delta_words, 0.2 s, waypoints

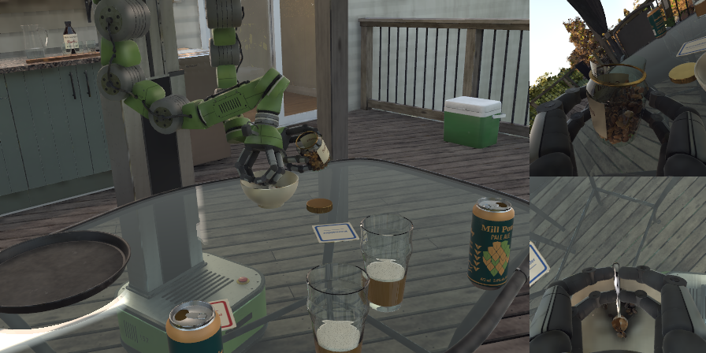R -42 449 1217, -19 89 -41, -84 6 53, 4, tips 18 -11 131, 18 9 130, -18 9 131, -18 -9 131. L 110 422 1391, 83 14 -54, -51 58 -63, 66, tips 19 41 146, 18 -41 146, -18 -42 146, -18 40 146. Camera 518, -2 33 94, 100 5 0

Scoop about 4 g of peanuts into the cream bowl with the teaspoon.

R right 2 up 1 away 1 tipaway 3 tipright 2 close 4t500503498i500496498m500496498r500506496 L up 1 close 15t500461488i500551481m500552481r500450482
